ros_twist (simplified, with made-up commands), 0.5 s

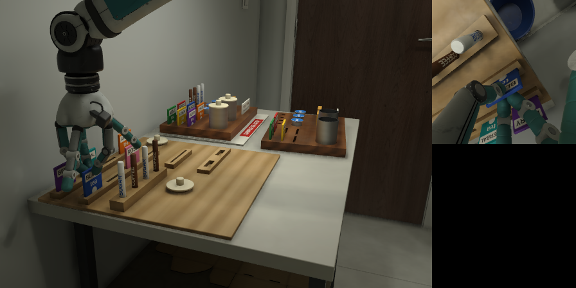R 774 104 872, 0 0 -100, 100 2 0, 7, tips 0 -10 147, 113 -36 130, 7 10 147, -7 10 147, -112 -36 129. Base. Camera 292 701 1174, 33 -88 -33, -93 -36 1

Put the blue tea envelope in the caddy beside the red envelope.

twist: {linear: {x: 0.000, y: 0.000, z: -0.002}, angular: {x: 0.00, y: 0.00, z: 0.00}}
gripper: {position: 0.000}
thumb: {thumb_x: 0.000, thumb_y: 0.010, thumb_z: -0.007}
index: {index_x: -0.010, index_y: 0.004, index_z: 0.011}
middle: {middle_x: -0.006, middle_y: -0.007, middle_z: -0.006}
ring: {ring_x: 0.006, ring_y: -0.008, ring_z: -0.006}
little: {little_x: 0.012, little_y: 0.004, little_z: 0.010}
cmd_vel: {linear: {x: 0.000, y: 0.000}, angular: {z: 0.000}}
